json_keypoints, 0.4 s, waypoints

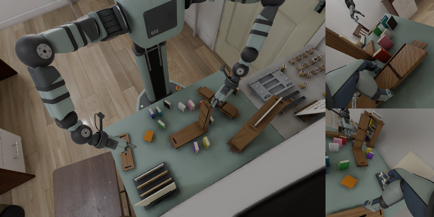R 439 -356 141, -18 25 -95, 82 58 0, 44, tips 13 1 105, 13 78 105, 5 36 62, -8 34 55. L 427 137 34, 0 0 -100, -29 96 -1, 51, tips 12 -6 104, 20 -70 105, 5 -70 105, -8 -34 50. Base. Camera 744 -269 891, -44 14 -89, 47 88 -9
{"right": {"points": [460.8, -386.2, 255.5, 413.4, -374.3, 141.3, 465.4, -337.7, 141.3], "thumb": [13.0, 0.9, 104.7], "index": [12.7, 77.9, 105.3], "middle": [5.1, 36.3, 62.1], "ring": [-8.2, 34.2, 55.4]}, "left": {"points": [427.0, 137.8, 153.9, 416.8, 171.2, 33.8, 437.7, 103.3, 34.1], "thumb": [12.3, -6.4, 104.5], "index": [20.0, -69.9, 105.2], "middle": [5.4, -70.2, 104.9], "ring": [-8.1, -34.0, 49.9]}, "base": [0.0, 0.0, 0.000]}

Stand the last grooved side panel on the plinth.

{"right": {"points": [460.6, -386.4, 255.5, 413.3, -374.4, 141.3, 465.2, -337.9, 141.3], "thumb": [13.0, 1.0, 104.7], "index": [12.6, 77.7, 105.4], "middle": [5.2, 36.3, 62.2], "ring": [-8.2, 34.2, 55.5]}, "left": {"points": [407.0, 133.4, 224.1, 380.3, 143.5, 104.2, 402.9, 92.1, 108.1], "thumb": [14.8, -33.9, 100.5], "index": [18.8, -55.6, 103.2], "middle": [5.1, -56.8, 102.0], "ring": [-8.1, -34.5, 48.4]}, "base": [-0.1, 0.0, 0.000]}
